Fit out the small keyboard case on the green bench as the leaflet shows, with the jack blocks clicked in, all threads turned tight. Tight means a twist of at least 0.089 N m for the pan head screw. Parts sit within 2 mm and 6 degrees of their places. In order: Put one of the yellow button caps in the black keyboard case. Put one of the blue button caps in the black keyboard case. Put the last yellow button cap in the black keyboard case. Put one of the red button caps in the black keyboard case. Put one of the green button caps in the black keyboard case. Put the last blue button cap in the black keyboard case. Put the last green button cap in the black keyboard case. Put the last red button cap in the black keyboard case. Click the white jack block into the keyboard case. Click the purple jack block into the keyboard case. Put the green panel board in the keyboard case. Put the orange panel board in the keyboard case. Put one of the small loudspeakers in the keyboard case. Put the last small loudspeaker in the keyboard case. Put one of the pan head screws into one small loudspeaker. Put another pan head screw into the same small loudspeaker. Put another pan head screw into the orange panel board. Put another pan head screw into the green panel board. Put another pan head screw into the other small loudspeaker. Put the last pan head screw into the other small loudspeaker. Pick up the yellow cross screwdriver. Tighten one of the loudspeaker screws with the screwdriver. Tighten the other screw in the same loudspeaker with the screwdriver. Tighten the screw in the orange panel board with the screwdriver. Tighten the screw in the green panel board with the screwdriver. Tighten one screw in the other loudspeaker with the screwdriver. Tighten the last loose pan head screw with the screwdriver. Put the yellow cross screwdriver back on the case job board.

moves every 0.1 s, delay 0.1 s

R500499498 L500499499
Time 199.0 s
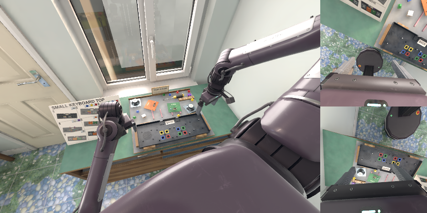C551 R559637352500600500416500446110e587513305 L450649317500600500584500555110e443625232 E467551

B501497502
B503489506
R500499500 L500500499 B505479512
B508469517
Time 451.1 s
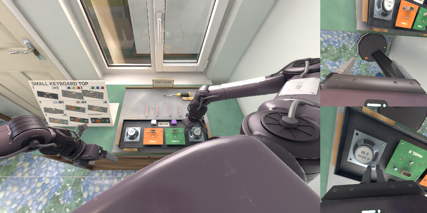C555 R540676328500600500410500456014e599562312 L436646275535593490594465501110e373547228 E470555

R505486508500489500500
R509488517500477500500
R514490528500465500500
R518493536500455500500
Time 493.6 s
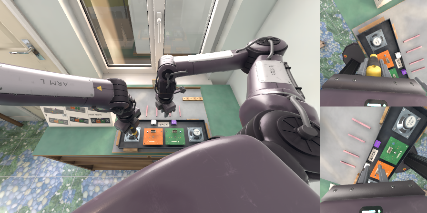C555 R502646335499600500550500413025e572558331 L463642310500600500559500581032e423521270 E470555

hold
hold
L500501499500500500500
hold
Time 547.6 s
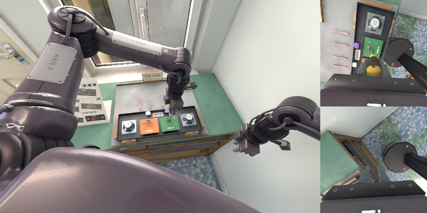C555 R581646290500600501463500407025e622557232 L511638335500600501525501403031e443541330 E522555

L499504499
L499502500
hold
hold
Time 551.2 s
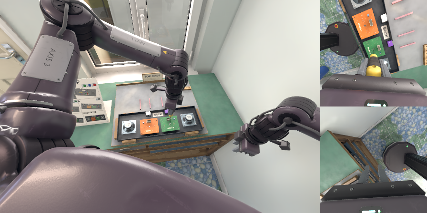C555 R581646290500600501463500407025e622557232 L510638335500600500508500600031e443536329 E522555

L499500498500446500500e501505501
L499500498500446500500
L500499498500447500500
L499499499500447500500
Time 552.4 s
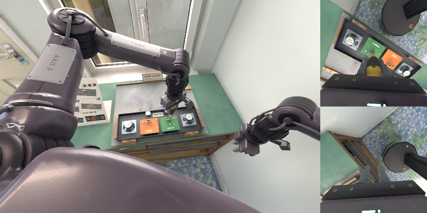C555 R581646290500600500463500407025e622557232 L511638334500600500430501428031e442541330 E522555

L500499500500446500500e504500500
L499499500500446500500e502499500
L499498500500447500500e502501500
L499500500500450499500e502499500
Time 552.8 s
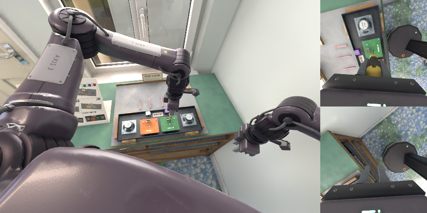C555 R581646290500600501463500407025e622557232 L511638335500600500505500400031e443541330 E522555

L499503500500469499500
L499506499500493500500
L498505498500521500500
L499502499500543500500e507490498
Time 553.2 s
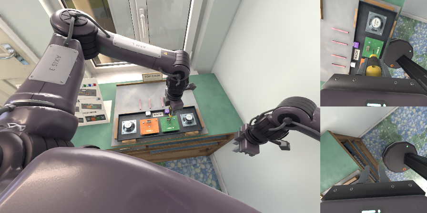C555 R581646290500600501463500407025e622558232 L511640335500600500518500402031e443541330 E522555

L498502499500552500500e506491498
L498502499501555500500
L498502498501555500500
L498502499501555500500
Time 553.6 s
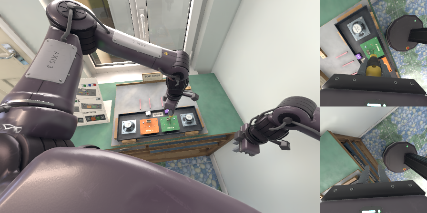C555 R581646291500600501463500407025e622558232 L511639335500600500442500418031e445536329 E522555

L498502499500555500500
L498502499500555500500e507488497
L498502499501555500500
L497502499501555500500
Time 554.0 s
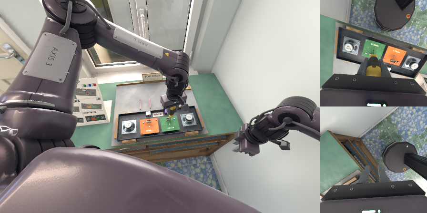C555 R581646291500600501463500407025e622558232 L511640334500600500401500486031e447531328 E522555

L497502500500554500500e503498499
L498502500500554500500e500504501
L498502500500555500500
L498502500501555499500e500503501
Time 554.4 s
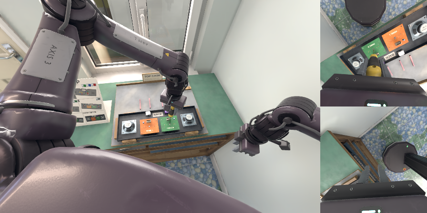C555 R581646291500600501463500407025e622557232 L510639335500600500422500563031e448530327 E522555

L498502500501555499500
L498502501500555500500e501503501
L499502501500555500500
L499502501501555500500e500505502
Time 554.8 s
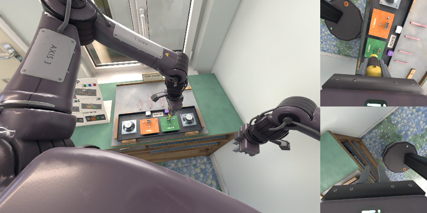C555 R581646291500600501463500407025e622558232 L510640335500600499492501600031e448530327 E522555

L499502500501555500500
L499502500500555499500e501504501
L499502500500555499500
L499502500500555500500
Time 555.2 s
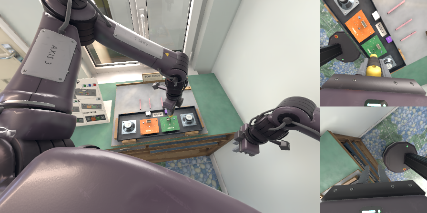C555 R581646291500600500463500407025e622558232 L510640335500600500568500574031e448530327 E522555

L500502500501555500500
L500502499501551500500
L499502499501532500500
L499502500500512500500
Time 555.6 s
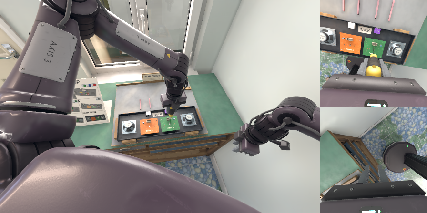C555 R581646291500600501463500407025e622558233 L511640336500600500599500515031e451525325 E522555

hold
hold
L498498499
L498495499501497499500
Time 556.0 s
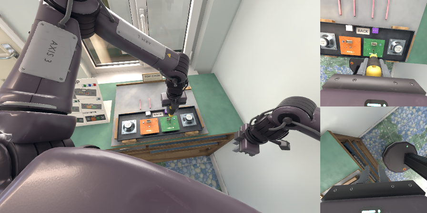C555 R581646291500600501463500407025e622558232 L511640335500600500599500513031e451525325 E522555

L498495499501478500500
L498497499500457500500
L498499499500448499500
L498499499500446499500
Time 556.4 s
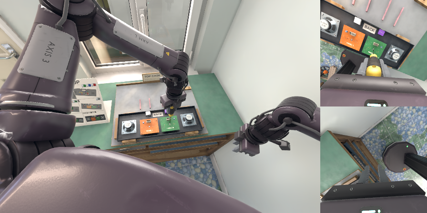C555 R581646290500600501463500407025e622557232 L510638335500600501578499562031e447529327 E522555

L498499498500446500500
L498499499500446500500
L499499498500447500500
L499500498500447500500e497511503
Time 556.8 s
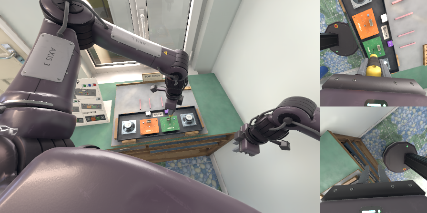C555 R581646290500600501463500407025e622557232 L510638335500600500508500600031e444535329 E522555

L499500498500446500500
L499499498500446499500
L499499498500446499500
L499499499500447500500e500510502
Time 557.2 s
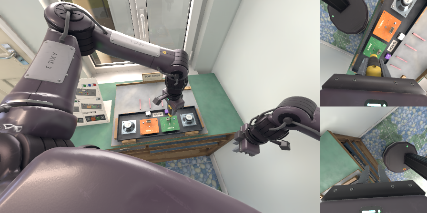C555 R581646290500600501463500407025e622557232 L510638334501600500433500574031e441540330 E522555

L500499499500447500500
L501500498500446500500e504501500
L500500499500446500500
L500499499500446500500e503500500
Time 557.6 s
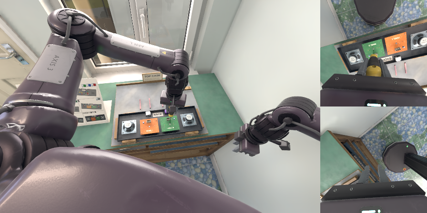C555 R581646290500600500463500407025e622557232 L511638334500600500400500502031e442542330 E522555

L499499499500446500500e503498500
L500499500500447500500e504499500
L500499500500447500500e504499500
L500499499500446500500
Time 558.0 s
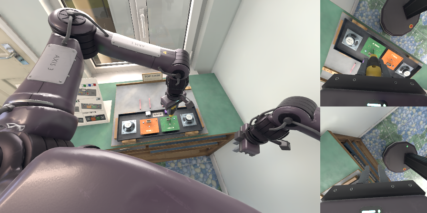C555 R581646290500600501463500407025e622557232 L511638334500600500423500436031e442541330 E522555

L499499499500446500500e502501500
L498500500500446500500e502499500
L499499500500447499500e501501500
L499500500500450499500e501500500
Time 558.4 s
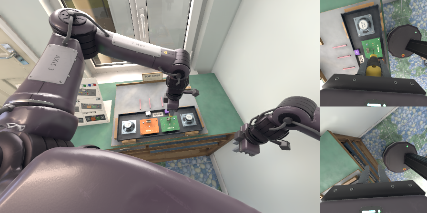C555 R581646290500600501463500407025e622557232 L511638335500600500505500400031e442542330 E522555

L499503500500469500500
L500505500500493500500
L499504499500521500500
L499503499500544500500e506492499
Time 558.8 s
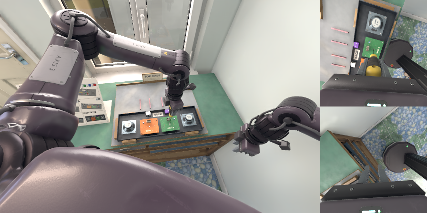C555 R581646291500600501463500407025e622558232 L511640335500600500518500402031e443542330 E522555

L498502498500554500500
L498502498501555500500
L498502498501555500500
L498502499500556500500
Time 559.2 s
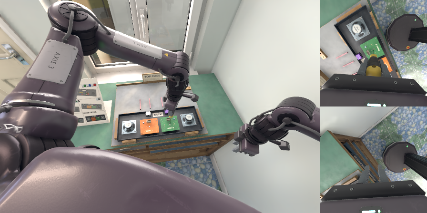C555 R581646291500600501463500407025e622558233 L511640335500600500441500419031e445537329 E522555

L498502499500556500500
L498502499500556500500e508487496
L497502499500556500500
L497502499501555500500e504494498
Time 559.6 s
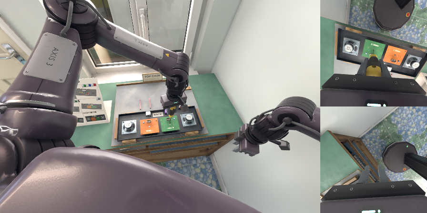C555 R581646291500600501463500407025e622558232 L511640335500600500401500490031e447531328 E522555

L497502500501555500500
L497502501500556500500e502501500
L498502501500556500500e501503501
L498502500501556500500e499506502
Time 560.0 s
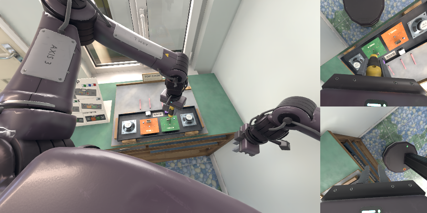C555 R581646291500600501463500407025e622558232 L510640335500600499425500566031e447530327 E522555

L498502500501556500500
L498502501500556500500e501503501
L498502501500556500500
L499502500501555500500e502500500
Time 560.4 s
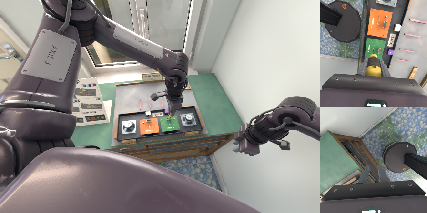C555 R581646291500600501463500407025e622558232 L510640335500600500499500600031e447530327 E522555

L499502500501556500500e501504501
L499502500500552500500
L499502501500533500500
hold
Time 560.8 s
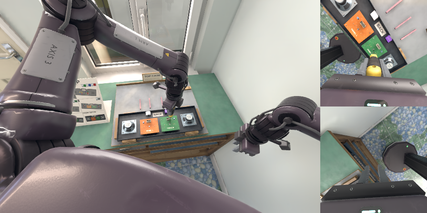C555 R581646291500600501463500407025e622557232 L511640335500600500562501579031e448529327 E522555

hold
hold
L498502499501499499500
L498500499501496499500
L499495500500496500500
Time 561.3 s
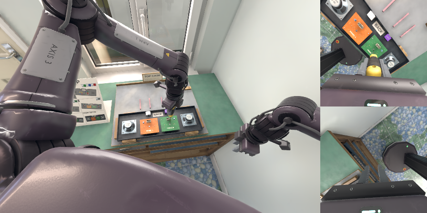C555 R581646291500600501463500407025e622557232 L510640335500600500561500579031e447530327 E522555

L499489500500496500500
L501487501501487500500
L503490502500475500500
L505494504500463500500
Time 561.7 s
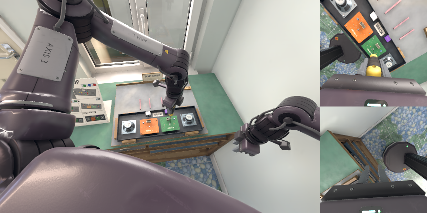C555 R581646290500600500463500407025e622557232 L511636336500600501548500588031e447529327 E522555

L507496506500454500500
L508497507500450499500
L508497506500449499500
L507497506500448500500e506511503
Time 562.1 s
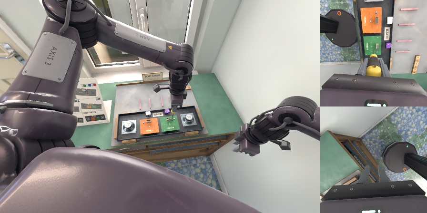C555 R581646290500600500463500407025e622557232 L514634338500600500480500598031e447535328 E522555

L507498506500448500500e509510502
L508498506501449500500
L508499506501449500500
L508499506500449500500e511504500
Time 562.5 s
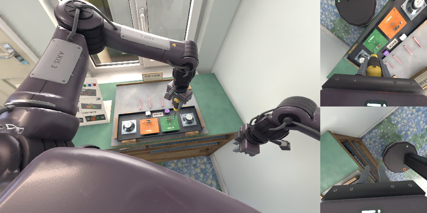C555 R581646290500600501463500407025e622557232 L518634342500600500417500555031e450539329 E522555

L507499506500448500500e512500499
L507499506500448499500e512500499
L507500506500449499500e510505500
L507500506500449500500e512504499
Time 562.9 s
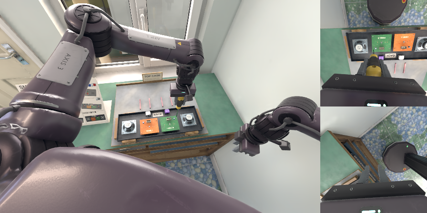C555 R581646290500600501463500407025e622557232 L522634345500600500402500479031e454540329 E522555

L507500506500449500500e515502498
L508499507500448500500e513502498
L508500506500448500500e512506499
L507502505500449500500e513503498
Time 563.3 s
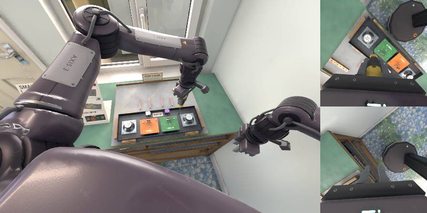C555 R581646290500600501463500407025e622557232 L526634348500600500445500416031e459541328 E522555

L507502506500450500500e513505498
L506502506501453500500e513506498
L506503504501458500500e510504498
L504503504500466499500e510504498
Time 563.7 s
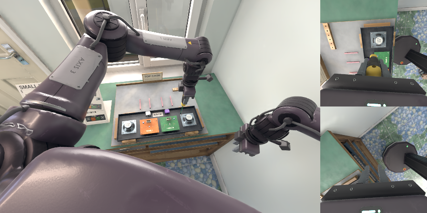C555 R581646290500600501463500407025e622557232 L530636351500600500515500401031e463542328 E522555

L503503503500473499500
L501503502500481500500
L500503500500489500500
L499502499500495500500
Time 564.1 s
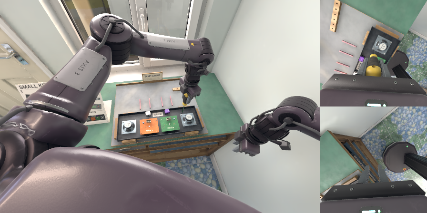C555 R581646290500600501463500407025e622557232 L531637352500600500550500413031e465544328 E522555

L499500499
hold
hold
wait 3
L499502500
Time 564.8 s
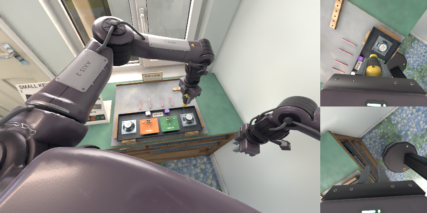C555 R581646290500600501463500407025e622557232 L531638352500600500552500414031e465545327 E522555

L499505499
L498505499
L498505499
L498504499
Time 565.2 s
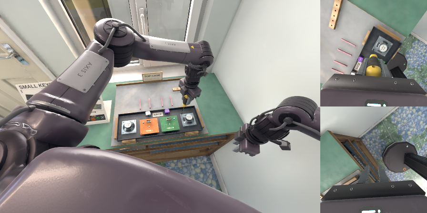C555 R581646290500600501463500407025e622557232 L531640352500600500552500414031e465546328 E522555

L499502499
hold
hold
L498502499500523499500
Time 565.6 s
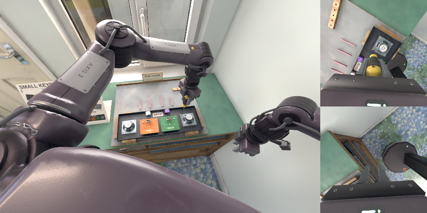C555 R581646290500600501463500407025e622557232 L532641352500600500552500414031e466547328 E522555

L498502499500545499500
L499502498501553500500e505489497
L499502498501554500500
L498502499500555500500e508486495
